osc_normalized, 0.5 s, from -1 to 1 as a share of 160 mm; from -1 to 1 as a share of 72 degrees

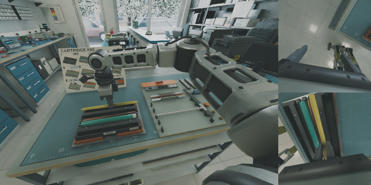R 483 -59 101, 0 0 -100, 97 -24 0, 12. L 333 390 220, 0 0 -100, 0 -100 0, 110. Base. Head -25 37. Camera 119 -37 423, 72 -34 -60, -42 -91 0

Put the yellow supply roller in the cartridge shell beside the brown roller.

[0.050, 0.376, 0.012, 0.000, 0.000, 0.000, 1.00, 0.000, 0.000, 0.000, 0.000, 0.000, 0.000, -1.00, 0.000, 0.000, 0.000, 0.000, 0.000]
